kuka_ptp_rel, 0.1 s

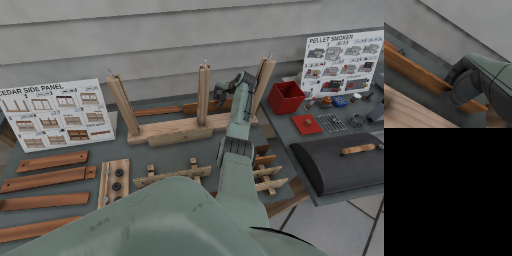R joints -48 48 49 24 -68 -29, 509 629 747, -13 3 -99, 24 97 0, 22, tips 19 36 149, 27 76 150, 5 77 150, -16 77 146. Torso joints 499. Base. Head 63 54. Camera 64 66 1470, 27 53 -81, 89 -45 0

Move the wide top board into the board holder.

PTP_REL {A1 -0.01, A2 0.02, A3 -0.05, A4 0.00, A5 0.02, A6 -0.01}
GRIP(13.7)
SET_thumb({thumb_x 0.0, thumb_y 3.0, thumb_z 0.0})
SET_index({index_x 0.0, index_y -4.2, index_z 0.0})
SET_middle({middle_x 0.0, middle_y -4.0, middle_z 0.0})
SET_ring({ring_x 0.0, ring_y -3.0, ring_z 0.0})
